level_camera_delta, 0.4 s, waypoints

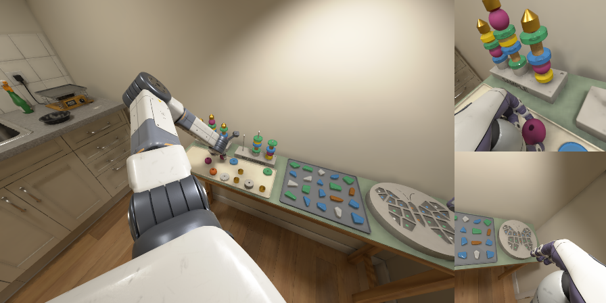R 365 185 138, 0 100 0, 89 0 46, 96, tips 15 -12 123, 21 106 124, 4 106 125, -13 107 122, -28 104 102. L -25 577 654, 28 94 17, 52 0 -85, 20, tips 15 -23 124, 15 -71 125, 6 -44 69, -10 -40 61, -21 -40 56. Base. Head 63 40. Camera 609, 0 64 77, 100 0 0

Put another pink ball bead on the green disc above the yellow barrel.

R500500500 L541433503500502500485t501488498i501512498m500500496r500500497l500500498 B500500500 E500500
